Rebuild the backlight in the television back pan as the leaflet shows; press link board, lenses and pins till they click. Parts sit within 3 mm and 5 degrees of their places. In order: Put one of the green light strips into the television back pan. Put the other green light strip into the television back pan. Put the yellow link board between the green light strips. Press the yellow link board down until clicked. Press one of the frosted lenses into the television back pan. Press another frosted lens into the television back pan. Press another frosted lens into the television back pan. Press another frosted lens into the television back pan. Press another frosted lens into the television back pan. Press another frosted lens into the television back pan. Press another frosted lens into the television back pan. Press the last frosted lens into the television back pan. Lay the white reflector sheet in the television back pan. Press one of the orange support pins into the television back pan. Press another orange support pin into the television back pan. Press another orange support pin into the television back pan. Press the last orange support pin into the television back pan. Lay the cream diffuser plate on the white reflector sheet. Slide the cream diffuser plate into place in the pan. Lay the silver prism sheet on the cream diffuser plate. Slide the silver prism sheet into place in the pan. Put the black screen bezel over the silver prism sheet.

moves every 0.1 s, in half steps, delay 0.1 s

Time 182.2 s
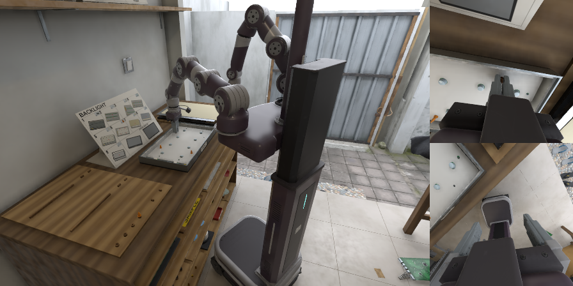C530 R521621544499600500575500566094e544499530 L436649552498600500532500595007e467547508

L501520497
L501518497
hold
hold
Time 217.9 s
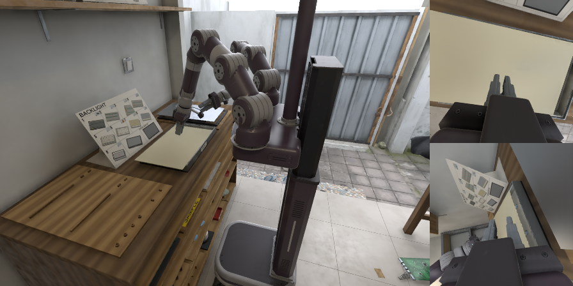C530 R473623577414534462524592530024e532538576 L447632512470595510532500595010e489521472

R529494522488534508500 L491548518
R528494520490536508503 L498534507
R529494522489536506500 L500518500
R529496524491536505500
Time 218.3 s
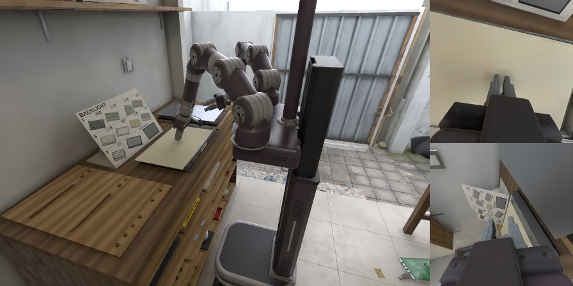C530 R478623582406528479524595517030e538539578 L445642517467594511531500595010e487531477

R532496525493536505500
R534498526492538503500
R537500527494538502500
R537500527498536501500
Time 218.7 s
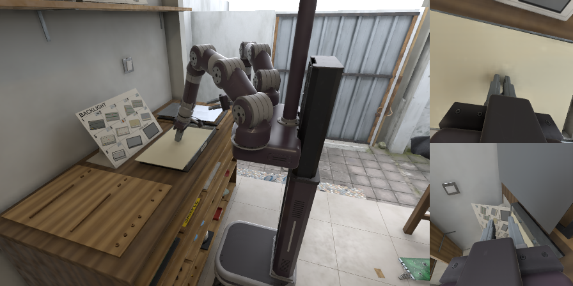C530 R486622588403524506524597503030e543539578 L445643517467594512531499595010e486532477

R540500529499536498500
R542502530499538496500
R545504531501538496500
R545504531502538493500
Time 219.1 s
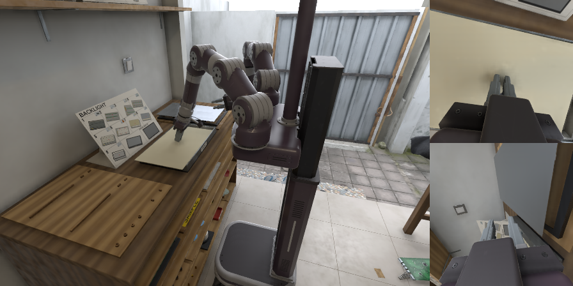C530 R494623595408525531525597495030e547539578 L445643517467594512531499595010e486532477

R547506530504536492500
R549508532505536490500
R550510529506534487500
R545512527507530489500
